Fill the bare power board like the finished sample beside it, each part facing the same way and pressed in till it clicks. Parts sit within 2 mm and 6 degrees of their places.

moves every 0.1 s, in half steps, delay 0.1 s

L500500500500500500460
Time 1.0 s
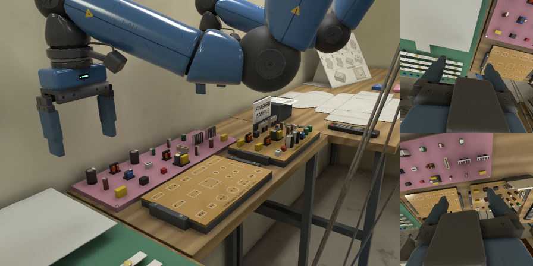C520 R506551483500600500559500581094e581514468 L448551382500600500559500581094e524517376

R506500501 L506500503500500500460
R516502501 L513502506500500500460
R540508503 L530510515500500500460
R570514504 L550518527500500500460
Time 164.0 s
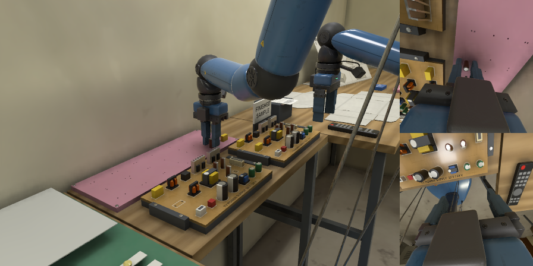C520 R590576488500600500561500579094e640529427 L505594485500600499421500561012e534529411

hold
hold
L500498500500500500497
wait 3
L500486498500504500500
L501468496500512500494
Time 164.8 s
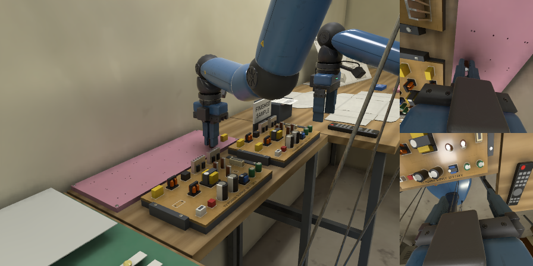C520 R590576488500600500561500579094e640529427 L505594485500600499421500562012e534529411

L505452483500540500494
L510442467500572500494
L514442454500592500500
L515452444500602500500
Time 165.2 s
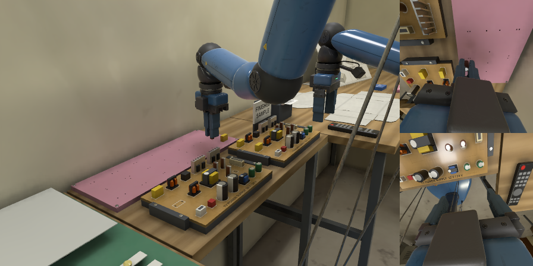C520 R590576488500600500561500579094e640529427 L506582480500600500451500587011e536532404

L516474440498606500500
L518492440498606500500
L518500440498606500500
L518500440498606500500
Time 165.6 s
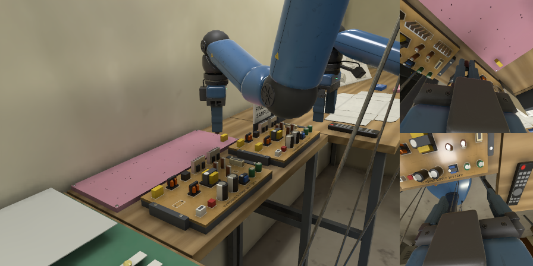C520 R590576488500600500561500579094e640529427 L510577467500600500530500595011e541536393

L518500440500606500500
L516500440500606500500
L516500442498606500500
L518502442498608500500
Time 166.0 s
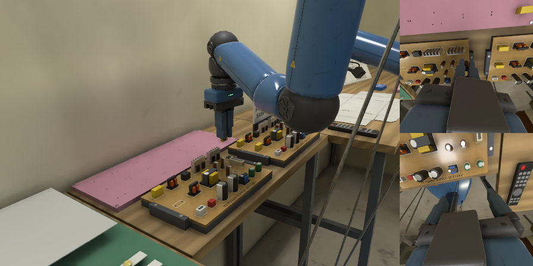C520 R590576488500600500561500579094e640529427 L514577453500600500590500543011e545538380

L518510442500606500500
L515518444500604500500
L514532454500594500500
L510544465500578500500
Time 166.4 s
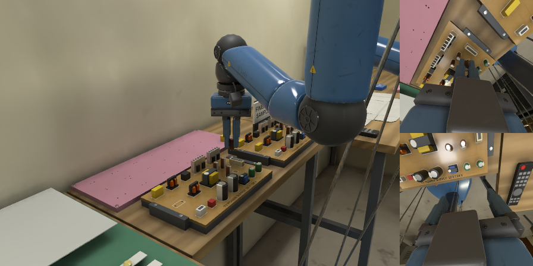C520 R590576488500600500561500579094e640529427 L517580441500600500594500465011e551538368

L505544481500548500500
L501536494500518500500
L500522502500504500500
L500510502
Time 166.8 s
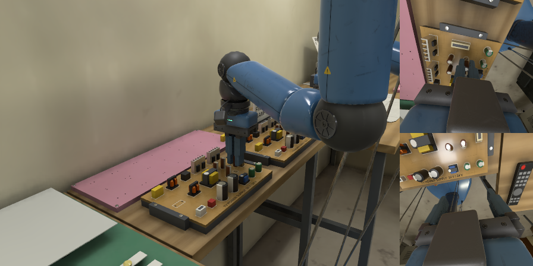C520 R590576488500600500561500579094e640529427 L518589437501600500579500439011e552538365

L500506500
hold
L500504500
hold
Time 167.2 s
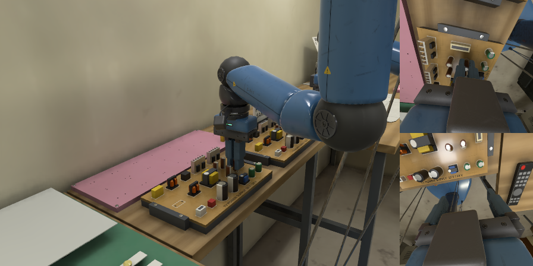C520 R590576488500600500561500579094e640529427 L518591437500600500579500439011e552538365

L500502500
hold
hold
hold
